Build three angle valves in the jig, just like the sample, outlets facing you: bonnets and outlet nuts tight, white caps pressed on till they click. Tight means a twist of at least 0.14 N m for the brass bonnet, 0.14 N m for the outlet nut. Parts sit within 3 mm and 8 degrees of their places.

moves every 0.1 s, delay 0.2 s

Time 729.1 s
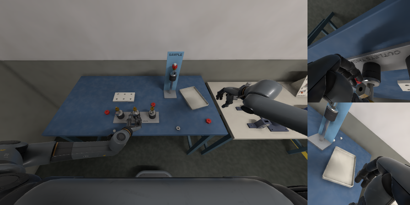C551 R600617347501600500502500600043t516517623i526577624m506576624r487540567e625547238 L465650342500499600441419499036t517480623i526427625m506427624r487459565e383586267 E500552

L499502501500501469500
L499502502500501470500
L500501503501501465500
L500500504501500456500
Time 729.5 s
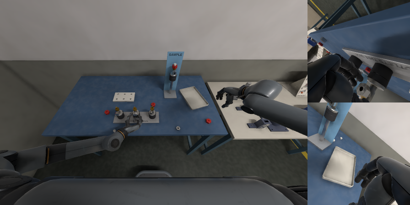C551 R600617347501600500502500600043t516517623i526577624m506576624r487540567e625547238 L465650342500499600411455500036t517480623i526427625m506427624r487460567e381586261 E500552

L501500504500500450500
L501500504500501449500
L501500503500501458500
L500501500500500479500
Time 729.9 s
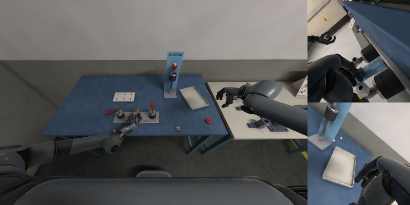C551 R600617347501600500502500600043t516517623i526577624m506576624r487540567e625547238 L465651343500499600401517500036t517480623i526427625m506427624r487460567e386590266 E500552

hold
L500500500
hold
hold
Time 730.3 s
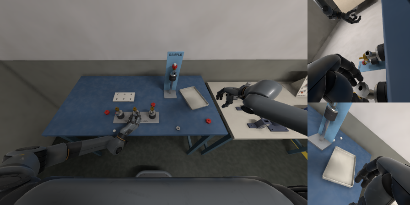C551 R600617347501600500502500600043t516517623i526577624m506576624r487540567e625547238 L465651344501499600415552501036t517480624i526427625m506427624r487460567e392597266 E500552

hold
L500500501500500499500
hold
hold
hold
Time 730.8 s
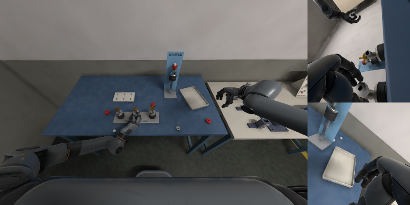C551 R600617347501600500502500600043t516517623i526577624m506576624r487540567e625547238 L465651344501499600415553501036t517480623i526427625m506427624r487460567e392597267 E500552

Lt500495500i500505500m500504500
L500500501t500489500i499510500m500510500
Lt500497500i500502500m500501500
Lt501492498i500504499m500503499r500500498
Lt501488497i500506498m500503498r500500497
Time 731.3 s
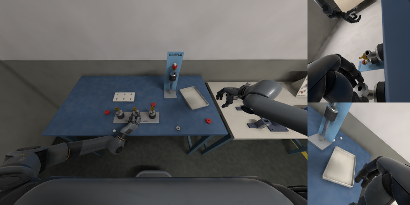C551 R600617347501600500502500600043t516517623i526577624m506576624r487540567e625547238 L465651344501499600415553501025t516474624i525432625m506433624r487460567e392597267 E500552

L500500500500500503500t501487497m500506498
L501500500500500521500i499507498r500500497
L500500500500499541500t501489497i499509498m500504499r500500497
L499499499500500550500t501488497m500505499
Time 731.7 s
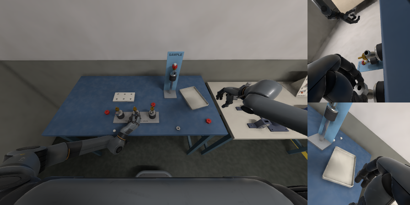C551 R600617347501600500502500600043t516517623i526577624m506576624r487540567e625547238 L465651344501499600412548501021t517471623i525432625m506434623r487460564e392597267 E500552

L499499499499501550500i499509498r500500497
L500500500500501540500e490494483
L500500500500500528500r500499497e497508475
L500500500500500523500e502516470
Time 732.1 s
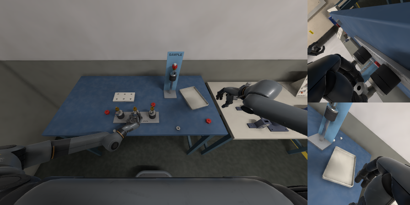C551 R600617347501600500502500600043t516517623i526577624m506576624r487540567e625547238 L465651345501499600402478500021t517471623i525433624m506434623r487460560e383587265 E500552

L499500500500500523500
L499500500500500522500r500499499
L500499500500500521500
L500499500501500522500
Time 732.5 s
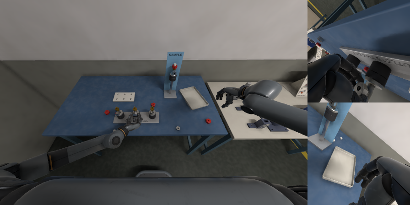C551 R600617347501600500502500600043t516517623i526577624m506576624r487540567e625547238 L465651345501499600416445500021t516471623i525433624m506435624r487459558e384593253 E500552

L500500500501500522500r500499499
L500501500500500522500
L499500501500499530500
L499500500500499542500
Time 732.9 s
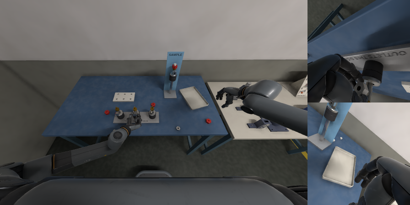C551 R600617347501600500502500600043t516517623i526577624m506576624r487540567e625547238 L465650344502499600438422500021t517471623i525433624m506435624r486458557e385594253 E500552

L500501500500500550500
L500500501499500553500
L500500501499499553500
L500500500500499552500
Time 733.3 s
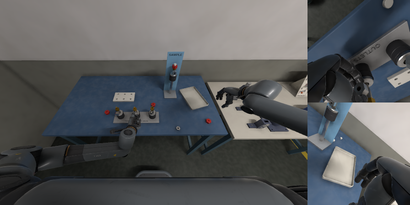C551 R600617347501600500502500600043t516517623i526577624m506576624r487540567e625547238 L465650345502499600497400499021t516471623i525434624m506435623r486457557e390595267 E500552

L500500500500499552500
L500500501501499552500
L501499500501499538500
L500499500501499517500
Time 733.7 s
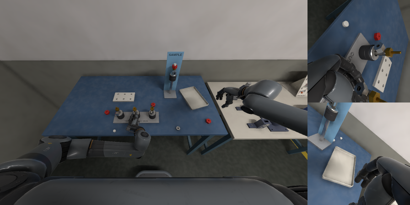C551 R600617347501600500502500600043t516517623i526577624m506576624r487540567e625547238 L465651345502501600569427499021t516472623i525434624m506435624r486457557e405602278 E500552

hold
L499499500t501492498i500505499m500503499
L500499500
hold
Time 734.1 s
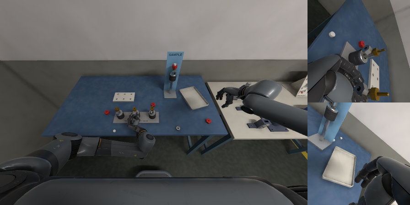C551 R600617347501600500502500600043t516517623i526577624m506576624r487540567e625547238 L465651345501500600585447499021t516471623i525434624m506435624r486457557e412604281 E500552

Li500505499m500503499
Lt500497499i500502499m500501499
L500500499t500501500i500499500m500499500
L500500498t500501500
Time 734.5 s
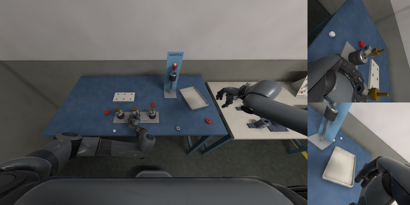C551 R600617347501600500502500600043t516517623i526577624m506576624r487540567e625547238 L465651345501500600584446499021t516472623i525433625m506435624r486457557e412604281 E500552

Lt500502500i500498500m500498500
L500500498500500485500t500502500i500498500m500498500
L499500497500500463500t500504500i500496500m500496500
L499499495500500451500t500505500i500496500m500495500r500502504
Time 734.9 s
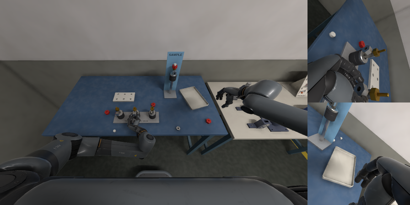C551 R600617347501600500502500600043t516517623i526577624m506576624r487540567e625547238 L465651344501500600583444499025t516474623i525431625m506432624r486457557e412604281 E500552

L499499494500500449500r500502506e462484479
L499499496500500449500r500502507
L499500499500500449500t501501500m500499501r500500506
L500500500501501448500r500500504
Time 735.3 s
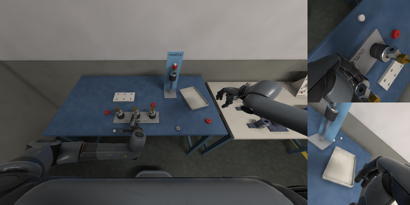C551 R600617347501600500502500600043t516517623i526577624m506576624r487540567e625547238 L465650343501499600525403499035t516478623i526427625m506428624r487459561e399600274 E500552

L500499501501501448500
L499500500500501457500r500500501
L499502499500502469500r500500501
L499502499501501476500
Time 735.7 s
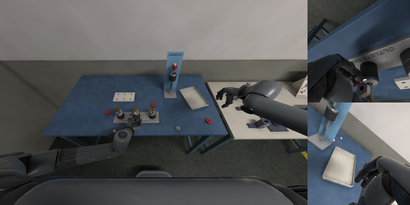C551 R600617347501600500502500600043t516517623i526577624m506576624r487540567e625547238 L465650343500499600451413499035t517479623i526427625m506427625r487460566e386593261 E500552

L499501500501501478500
L499501500500501478500
L499502500500500479500
L499502501500500479500e493487520
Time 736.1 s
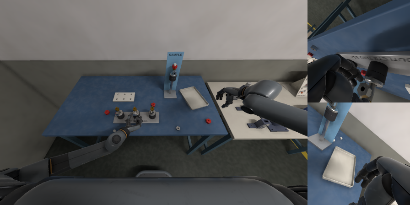C551 R600617347501600500502500600043t516517623i526577624m506576624r487540567e625547238 L465650342501498600422438499035t517479623i526427625m506427625r487460567e384595249 E500552

L499501502500501478500
L499501502500501478500
L500500502500500473500
L500500503500500461500
